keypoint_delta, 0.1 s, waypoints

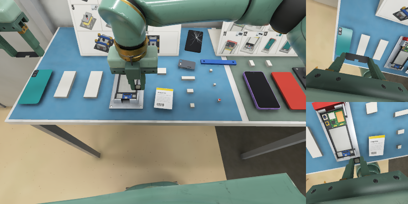R -45 339 258, 0 100 -1, 100 0 1, 18. L -356 274 326, 0 100 0, 100 0 2, 67. Base. Camera 1257, 0 86 51, 100 0 0

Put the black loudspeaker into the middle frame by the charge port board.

R440523504504500502493501502 L500500500495501500504500499 B500501500
